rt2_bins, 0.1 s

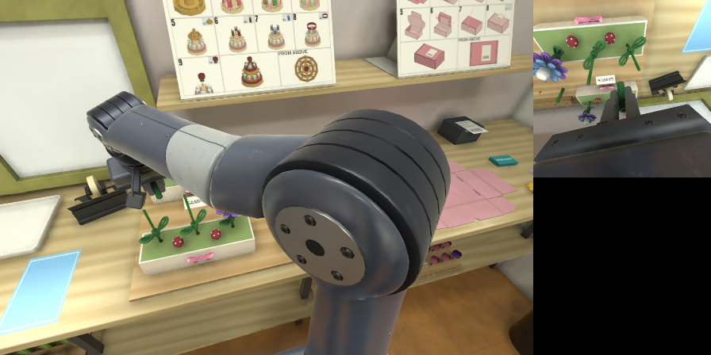R 473 271 249, 39 8 -92, -23 97 -1, 13. Base. Head -14 41. Camera 22 134 634, 73 -18 -66, -24 -97 0

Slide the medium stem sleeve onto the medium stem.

0 125 134 130 128 127 129 255 128 128 128 128 128
